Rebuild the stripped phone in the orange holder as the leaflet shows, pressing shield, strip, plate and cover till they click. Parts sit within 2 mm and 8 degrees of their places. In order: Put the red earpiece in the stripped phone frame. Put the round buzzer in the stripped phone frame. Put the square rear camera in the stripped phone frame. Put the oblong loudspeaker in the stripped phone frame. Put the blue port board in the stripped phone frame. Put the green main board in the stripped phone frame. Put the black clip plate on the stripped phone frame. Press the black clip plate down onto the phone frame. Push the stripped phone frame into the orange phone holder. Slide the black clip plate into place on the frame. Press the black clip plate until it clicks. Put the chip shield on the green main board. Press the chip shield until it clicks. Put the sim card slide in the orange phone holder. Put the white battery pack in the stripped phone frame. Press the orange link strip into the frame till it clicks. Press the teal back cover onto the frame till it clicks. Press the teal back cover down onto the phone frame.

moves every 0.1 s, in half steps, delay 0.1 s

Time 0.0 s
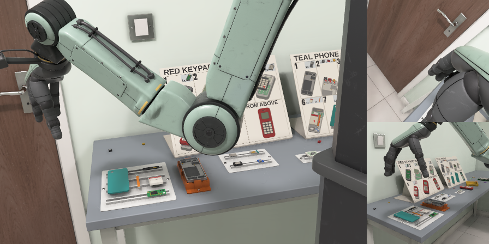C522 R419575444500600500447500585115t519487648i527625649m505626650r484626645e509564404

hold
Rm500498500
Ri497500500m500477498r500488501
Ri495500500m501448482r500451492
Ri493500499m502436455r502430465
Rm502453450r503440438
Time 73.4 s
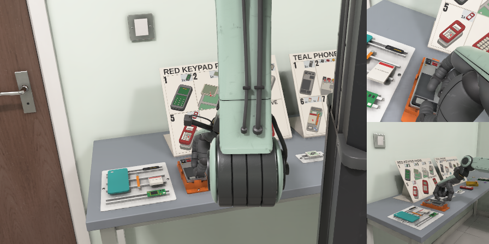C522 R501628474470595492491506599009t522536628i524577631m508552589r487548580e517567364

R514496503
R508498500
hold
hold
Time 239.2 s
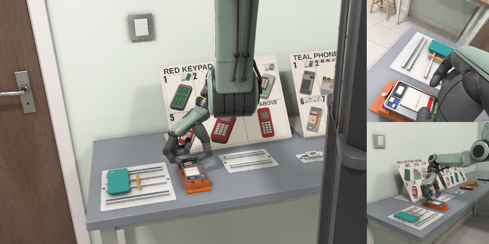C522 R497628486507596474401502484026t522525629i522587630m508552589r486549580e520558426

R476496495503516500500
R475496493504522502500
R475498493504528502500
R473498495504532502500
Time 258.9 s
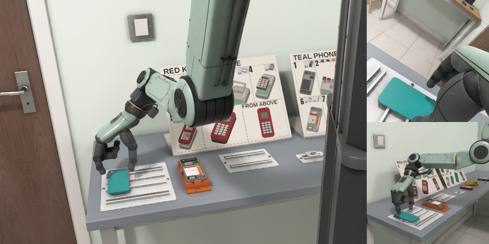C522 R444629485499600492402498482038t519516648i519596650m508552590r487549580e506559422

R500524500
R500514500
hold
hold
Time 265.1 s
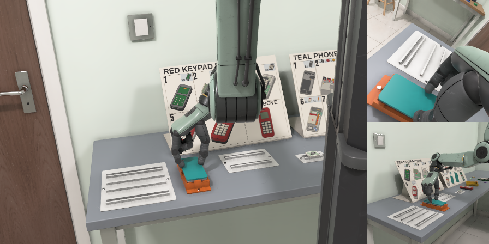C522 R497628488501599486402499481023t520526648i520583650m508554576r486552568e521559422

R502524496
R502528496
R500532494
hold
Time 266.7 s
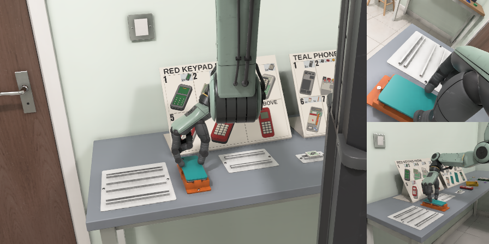C522 R497626488501599486402498481025t520525649i520585650m508553581r487551572e521559422

R500450497t500488500i500513500m500500507r500499506
R499452499r500500502
R497460500
R496468501i500499500
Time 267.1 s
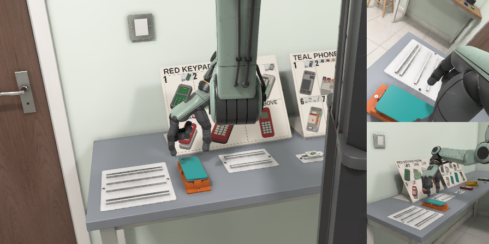C522 R497615488501599486402498481049t520510649i520603650m508553589r487549579e521560421

R494470500
R489474497
R486478497
R485482495
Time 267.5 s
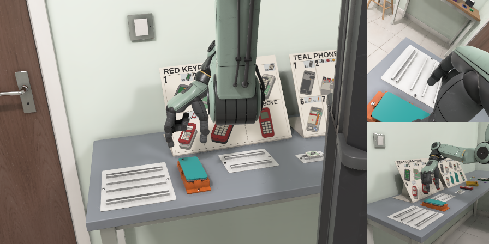C522 R495610488501599486402498481048t520510649i520602650m508553589r487549579e521560421

R483486497
R480492496
R479496495
R486498497
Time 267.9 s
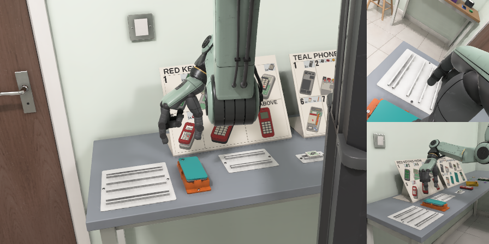C522 R490607487501599486402498481048t520510649i520602650m508553589r487549579e519560420

hold
hold
hold
R510502505t500503500i500498500
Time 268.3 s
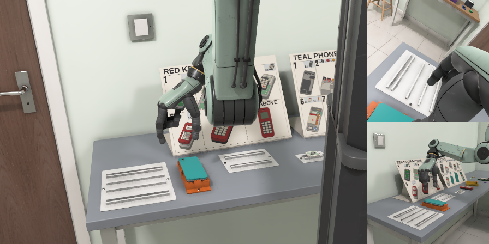C522 R490607487501599486402498481048t520510649i520602650m508553589r487549579e519560420

R517504509t500504500i500497500
R521506511501500501500t501515499i501486499m500500497r500500498
R519510509t500501500i500499500m500500501r500500501
R517512509503500500500m500500501r500500501
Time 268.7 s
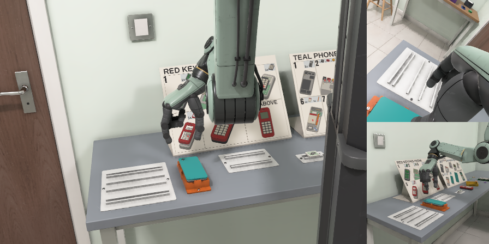C522 R494608489500599486402497481034t520519649i520593650m508553588r487549579e520559422

R514516509i499507500
R511520506503500500500
R510524505
R507528502503500500500
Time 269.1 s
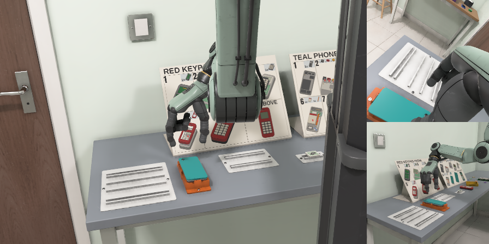C522 R497613490500599488402497481044t520513649i520600650m508553590r487549580e521559423

R504530502
R503536500503500500500
R501540501504500502500
R500538500
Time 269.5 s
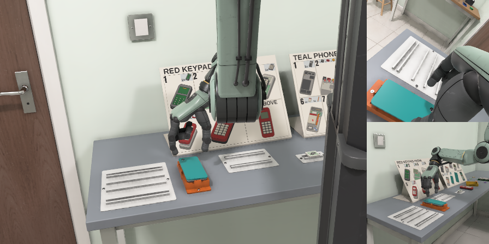C522 R497620491499599490402497481044t520513649i519600650m508553590r487549580e522559422

R500530500503500500500
R500516500
hold
hold
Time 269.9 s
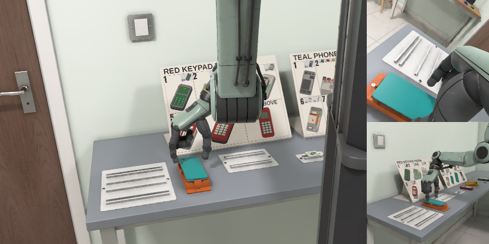C522 R497625491499600491402497480044t520513649i519600650m508553590r487549580e522559422

R500510500
R500522500
R500526500
R500522500
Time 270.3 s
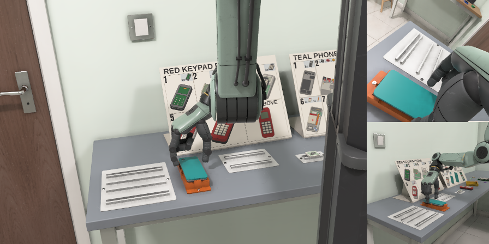C522 R497628491499600491402497480044t520513649i519600650m508553590r487549580e522559422

hold
R500502500
hold
hold
Rt500505500i500497500
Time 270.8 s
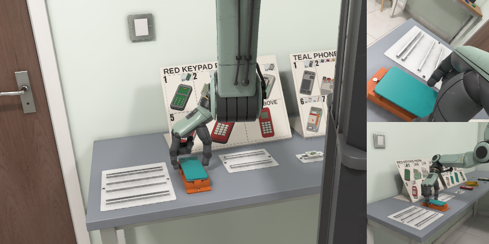C522 R497630491499600491402497480044t520513649i519600650m508553590r487549580e522559423

Rt500506500i500495500
Rt500506500i500495500
Rt500504500i500495500
Rt500499500i500495500
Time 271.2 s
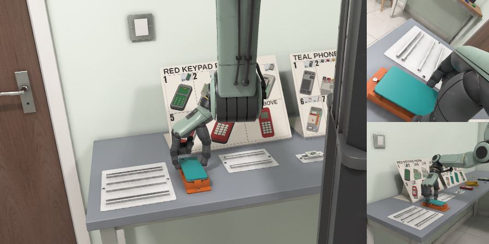C522 R497630491499600491402497480037t520518649i519595650m508553590r487549580e522559423

Rt500501500i500498500
Rt501508499i501493499m500500498r500500498
Rt501515498i502488499m500499496r500500496
Rt501517497i502486498
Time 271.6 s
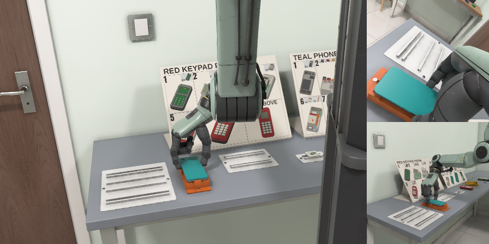C522 R497630491499600491402497480035t520518649i520593650m508553589r487549579e522559423

Rt501517498i502485498m500500496r500500496
Ri501484498m500500496r500500497
Rt501516498m500500496r500500497
Rm500500496r500501497
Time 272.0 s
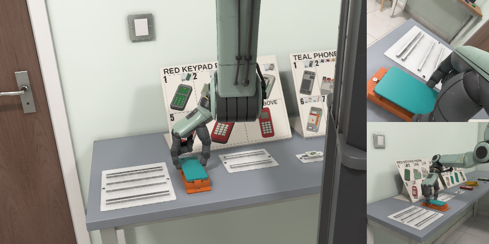C522 R497630491499600491402497480033t520520649i520593650m508552583r487549574e522559423

hold
Rm500500496r500501497
hold
Rm500501497r500501497
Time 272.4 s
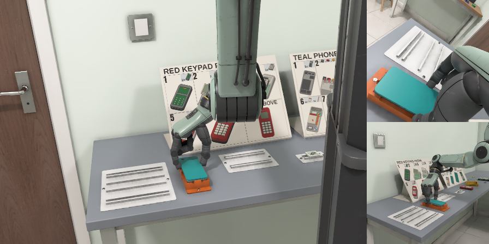C522 R497630491499600491402497480033t519520649i519593650m508552578r487550570e522559423

hold
R500498500503502500500
R500498500504504502500m500501499r500501499
R501498499504504502500
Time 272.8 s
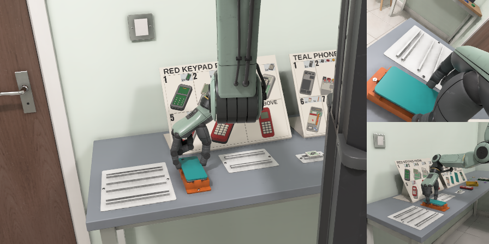C522 R497630491499600492402497481034t519520649i519593650m508553577r487551568e522559422

hold
R499500499504502502500
hold
R500500497503500500500
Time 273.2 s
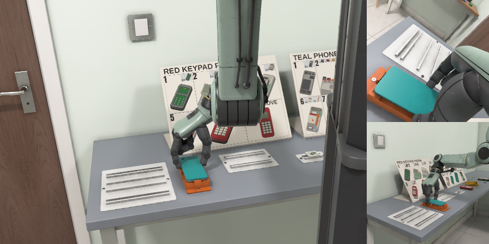C522 R497630491498600495402497483034t519520649i519593650m508554576r486552568e522560419

hold
R500500500
hold
hold
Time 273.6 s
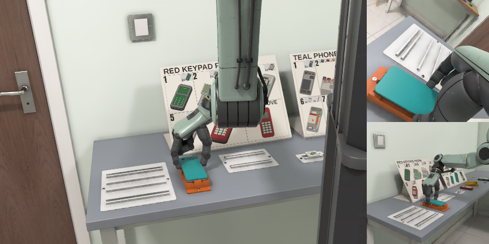C522 R497630491498600496402497483034t519520649i519593650m508554576r486552568e522560419

R500498500501502499500
R500500497502502496500
R500500497
R499500499500502497500
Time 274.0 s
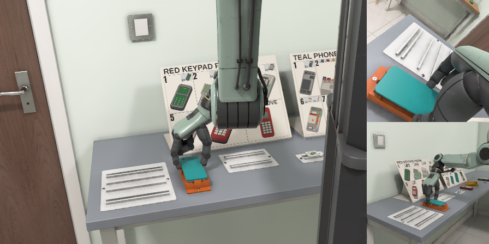C522 R497630491500600497401499483034t519520649i519593650m508554576r486552568e521561418

R500502500499502496500
R500502500
R500502500
hold
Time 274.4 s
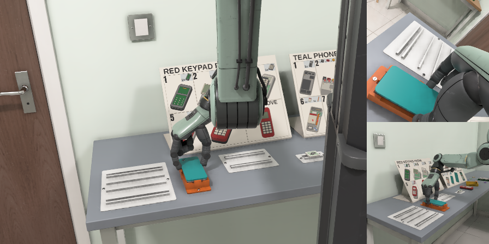C522 R497630491502600496401501484034t519520649i519593650m508554576r486552568e521561418

hold
Rt502512498i501488498
Rt501504500i501496500
Rt500499500i500501500
hold
Rt500499500i500501500
Rt500499500
Rt500497500i500503500
Rt500493500i500507500m500499504r500499503
Rt500491500i500509500m500500507r500498507
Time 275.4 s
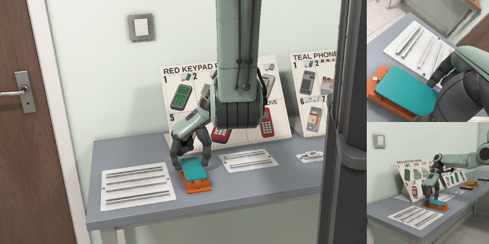C522 R497630491502600496401501484041t519515649i519598650m508554577r487551568e521561418

Rt501492500m500500507r500497508
Rm500500507r500498508
Rm500499506
Rm500499505r500500503
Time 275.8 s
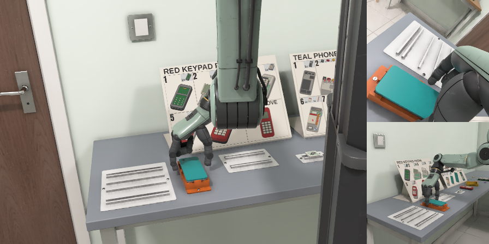C522 R498630491502600496401501484052t519508649i519604650m508553585r487548577e521561418

hold
Rm500500502r500500501
hold
R500498500
R500488500
R500478500
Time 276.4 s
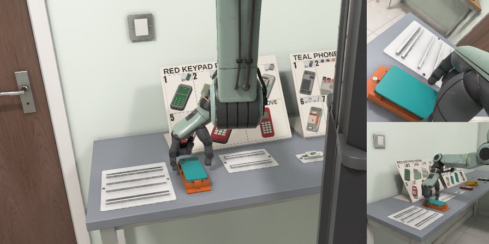C522 R498630491502600496401501484052t520507649i519604650m508553590r487548580e521561418

R500472500
R499470501
R497464506
R497460511
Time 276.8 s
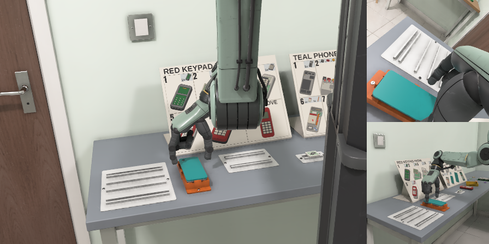C522 R497624491502600496401501484052t520507649i519604650m508553590r487548580e521561417

R497454517
R496450520
R496456520
R497470514
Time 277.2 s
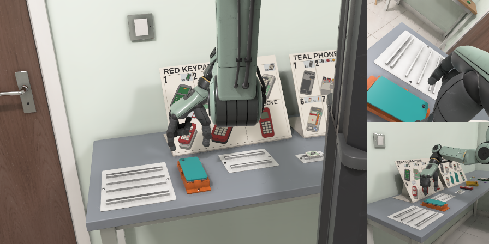C522 R497613495502600496401501484052t520507649i519604650m508553590r487548580e521560422

R498484507
hold
hold
hold
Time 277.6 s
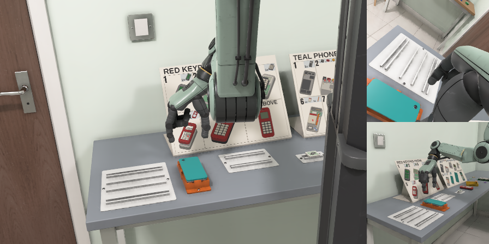C522 R496610496502600496401501484052t520507649i519604650m508553590r487548580e521559423

hold
hold
hold
hold
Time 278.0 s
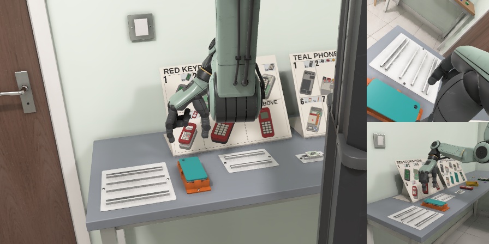C522 R496610496502600496401501484052t520507649i519604650m508553590r487548580e521559423

hold
hold
hold
hold
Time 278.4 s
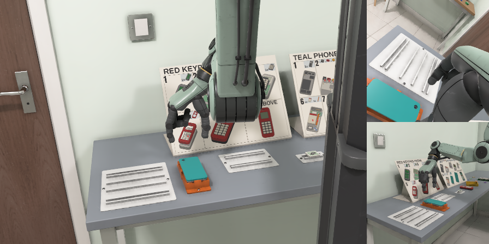C522 R496610496502600496401501484052t520507649i519604650m508553590r487548580e521559423

done
